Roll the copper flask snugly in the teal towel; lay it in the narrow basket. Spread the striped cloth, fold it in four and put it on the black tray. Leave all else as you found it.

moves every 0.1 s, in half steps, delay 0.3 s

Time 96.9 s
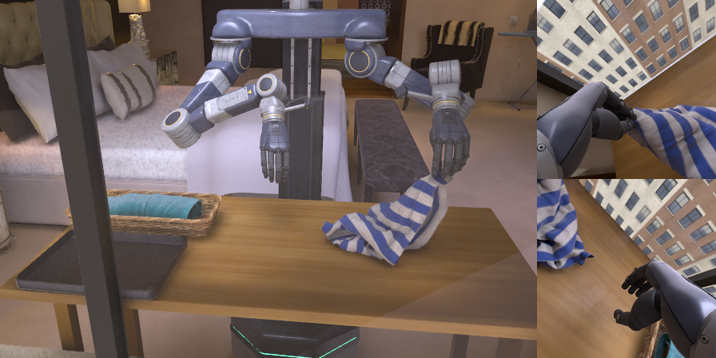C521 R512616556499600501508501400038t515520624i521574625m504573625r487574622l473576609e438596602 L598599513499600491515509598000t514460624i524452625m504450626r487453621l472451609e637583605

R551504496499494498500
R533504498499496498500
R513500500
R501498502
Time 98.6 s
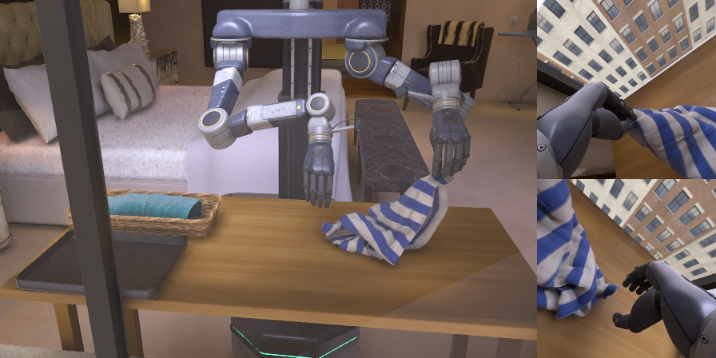C521 R537628541500600501487501401050t515514624i521579625m504579625r487580622l473582609e465593590 L598599513499600491515509598000t514460624i524452625m504450626r487453621l472451609e637583605

R504538486500512500500
R500540494
R500536497499502498500
R500532500499502498500
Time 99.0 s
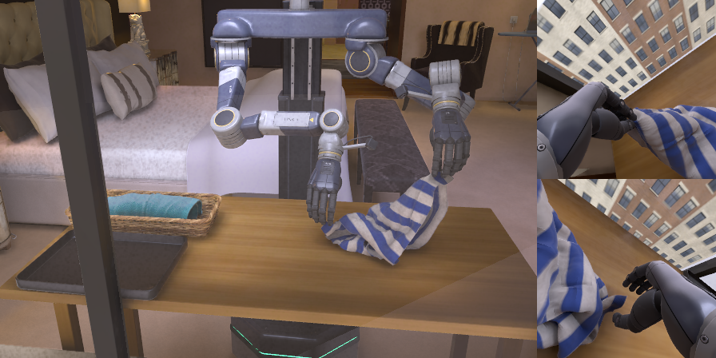C521 R540637534500600500470500404050t515514624i521579625m504579625r487580622l473582609e474592589 L598599513499600491515509598000t514460624i524452625m504450626r487453621l472451609e637583605

R498524501
R498514501
hold
hold
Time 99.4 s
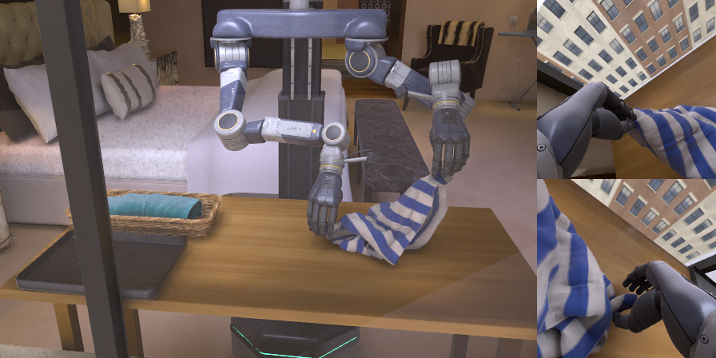C521 R540644533500600500468500405050t515514624i521579625m504579625r487580622l473582609e476594590 L598599513499600491515509598000t514460624i524452625m504450626r487453621l472451609e637583605

R500498503500502500500
hold
hold
hold
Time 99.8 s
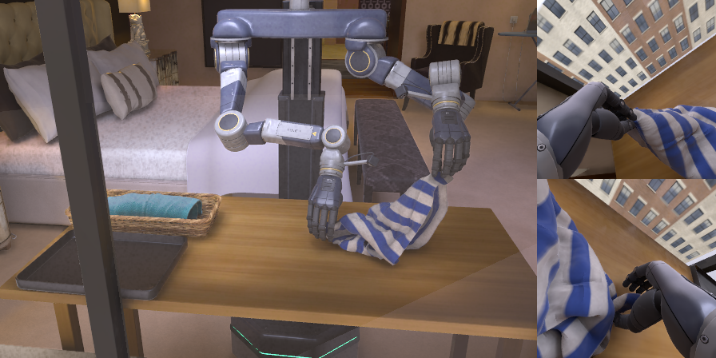C521 R540646533500600500468500405050t515514624i521579625m504579625r487580622l473582609e476595591 L598599513499600491515509598000t514460624i524452625m504450626r487453621l472451609e637583605

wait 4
Rt500505500i500495500m500495500r500495500l500496500
hold
Rt500505500i500495500m500495500r500495500l500496500
Rt500504500i500495500m500495500r500494500l500496500
Rt500504500i500495500m500495500r500494500l500496500
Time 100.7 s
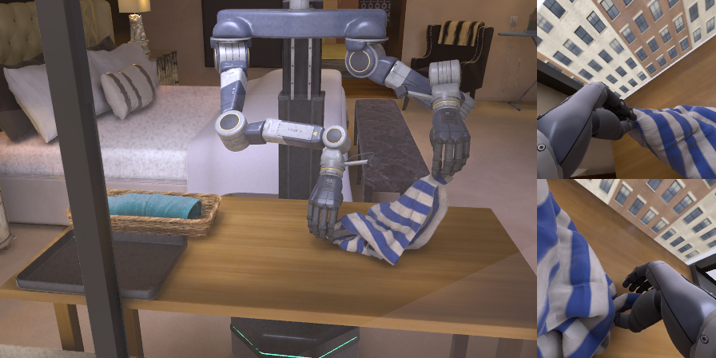C521 R540646533500600500468500405045t515516624i521577625m504577626r487577622l473580609e477595591 L598599513499600491515509598000t514460624i524452625m504450626r487453621l472451609e637583605

Ri500495500m500495500r500494500l500496500
Rt500504500i500495500m500495500r500494500l500496500
Rt500504500i500495500m500495500r500494500l500496500
Rt500504500i500495500m500494500r500494500l500496500
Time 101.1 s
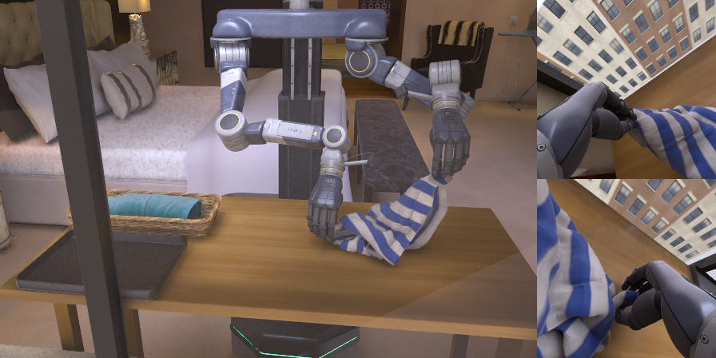C521 R540646533500600500468500405034t515521624i521571625m504570626r487570622l473575609e477595591 L598599513499600491515509598000t514460624i524452625m504450626r487453621l472451609e637583605

Rt500504500i500495500m500494500r500494500l500495500
Rt500504500i500495500m500494500r500494500l500495500
Rt500505500i500494500m500494500r500494500l500495500
Rt500505500i500494500m500494500r500494500l500495500
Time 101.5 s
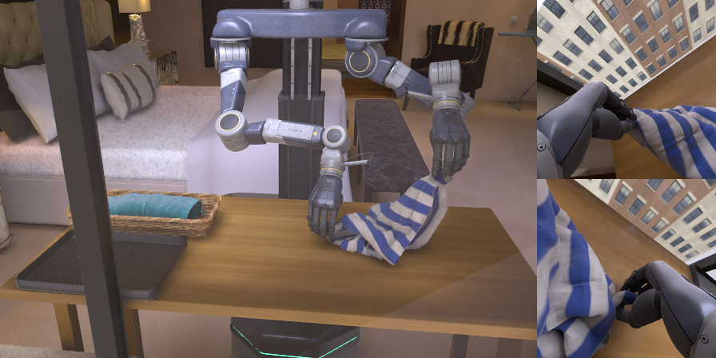C521 R540646533500600500468500405024t515526624i521565626m504564626r487563622l473570609e477595591 L598599513499600491515509598000t514460624i524452625m504450626r487453621l472451609e637583605

Rt500505500i500494500m500494500r500494500l500495500
Rt500505500i500494500m500494500r500494499l500495500
Rt500505500i500494500m500494500r500494499l500495500
Rt499505500i500493499m500494499r500494500l500495500
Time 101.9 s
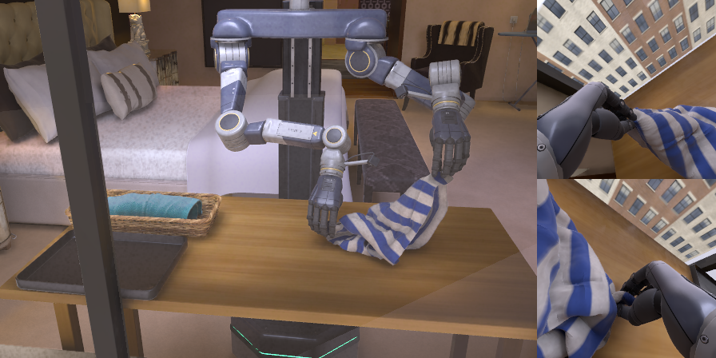C521 R540646533500600500468500405011t515531624i521558626m504557626r487556622l473564609e477595591 L598599513499600491515509598000t514460624i524452625m504450626r487453621l472451609e637583605

Rt499505500i500493499m500494500l500495500
Rt500506500l500495500
Rt500508499l500495500
Rt501509497i499495498m501497498l500494500
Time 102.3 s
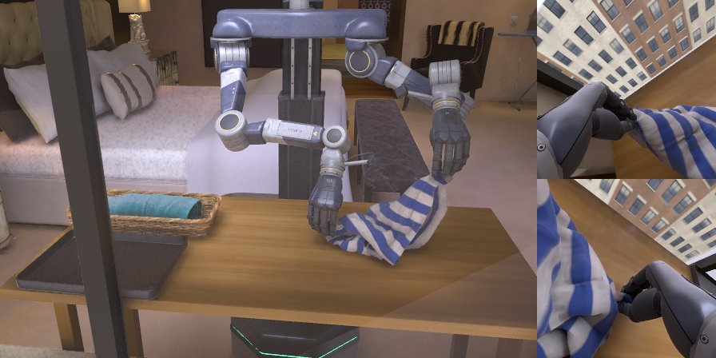C521 R540646533500600500468500405001t515535625i521552626m504550626r487549622l473557609e477595591 L598599513499600491515509598000t514460624i524452625m504450626r487453621l472451609e637583605

Rt502521493i498489496m501495497
Rt503531487i498483493m501492495
Rt504535484i498482492m501491495
hold
